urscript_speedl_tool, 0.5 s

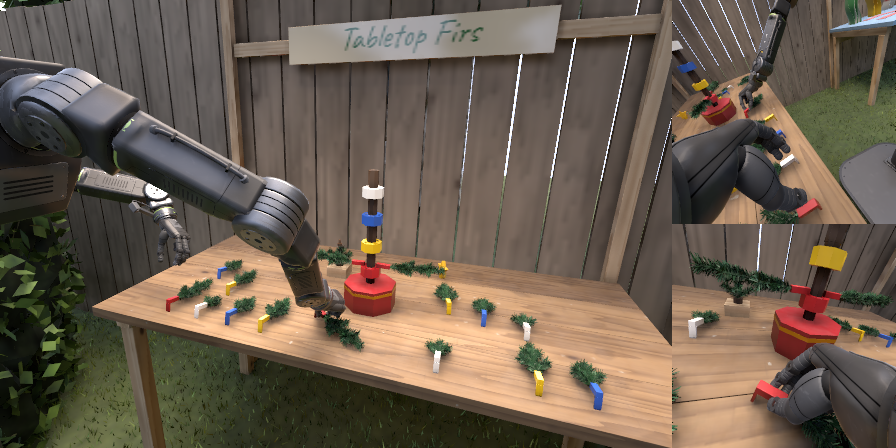R -31 509 873, -25 87 42, 80 -6 60, 7, tips 14 27 105, 21 46 106, 5 46 105, -9 36 47, -18 35 43. L -461 390 947, -14 92 -37, -94 0 34, 45, tips 13 -10 105, 20 -68 106, 5 -68 105, -8 -34 55, -17 -33 50. Base. Camera 541, 0 29 96, 100 0 0

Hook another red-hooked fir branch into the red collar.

speedl(in_tool([0.001, -0.002, 0.003, 0.06, 0.03, 0.01]), a=5) # right
rq_move(214) # right
set_thumb([-0.002, -0.036, 0.010]) # right
set_index([0.005, 0.025, 0.006]) # right
set_middle([0.001, 0.017, 0.005]) # right
set_ring([0.000, 0.000, 0.000]) # right
set_little([0.000, 0.000, 0.000]) # right
speedl(in_tool([0.000, 0.000, 0.000, 0.00, 0.00, 0.00]), a=5) # left
rq_move(112) # left
set_thumb([0.000, 0.000, 0.000]) # left
set_index([0.000, 0.000, 0.000]) # left
set_middle([0.000, 0.000, 0.000]) # left
set_ring([0.000, 0.000, 0.000]) # left
set_little([0.000, 0.000, 0.000]) # left
set_base([0.000, 0.000, 0.000])
